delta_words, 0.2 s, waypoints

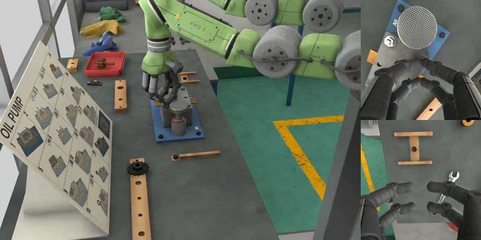R -18 496 1275, 0 100 0, -99 0 -13, 18, tips 18 -17 131, 18 17 130, -18 17 130, -18 -17 130. L -59 519 914, 1 100 0, -80 0 -59, 0, tips 19 8 144, 18 -7 145, -18 -5 145, -18 5 145. Base. Camera 606, -1 54 84, 100 2 0

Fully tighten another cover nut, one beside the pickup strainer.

R left 1 near 1 open 1t500500500i500499500m500500500r500500500 L right 3 down 3 cw 11t499482489i500530480m500529480r500471480 B500500500
